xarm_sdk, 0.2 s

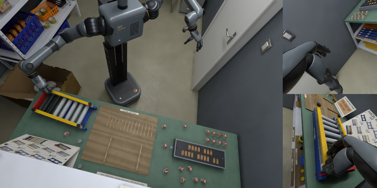R 71 -689 107, 0 0 -100, 100 9 0, 32, tips 19 23 124, 26 71 125, 6 71 124, -13 41 66. L 398 445 323, 0 0 -100, -90 -43 0, 96, tips 17 13 122, 29 -106 123, 6 -107 125, -18 -107 121. Base. Camera 856 -434 1178, -32 30 -90, 54 84 9
right.set_servo_cartesian([70.6, -689.0, 106.9, -179.9, -0.2, 95.2])
right.set_gripper_position(282)
right.move_thumb(19.3, 22.9, 123.6)
right.move_index(25.7, 71.2, 124.7)
right.move_middle(5.6, 71.4, 124.5)
right.move_ring(-13.1, 40.5, 66.4)
left.set_servo_cartesian([397.5, 444.8, 322.9, -179.9, -0.2, -64.4])
left.set_gripper_position(850)
left.move_thumb(16.9, 12.7, 122.0)
left.move_index(29.1, -106.0, 123.5)
left.move_middle(5.6, -106.9, 124.6)
left.move_ring(-18.0, -107.0, 121.0)
base.move(0.0, 0.0, 0.0)

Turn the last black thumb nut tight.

right.set_servo_cartesian([68.6, -694.2, 105.6, -179.9, -0.4, 95.2])
right.set_gripper_position(283)
right.move_thumb(17.7, 22.3, 123.6)
right.move_index(25.7, 71.0, 124.8)
right.move_middle(5.6, 71.0, 124.3)
right.move_ring(-13.3, 40.6, 65.9)
left.set_servo_cartesian([397.8, 442.2, 323.8, -179.9, -0.1, -64.4])
base.move(0.1, 0.0, 0.0)
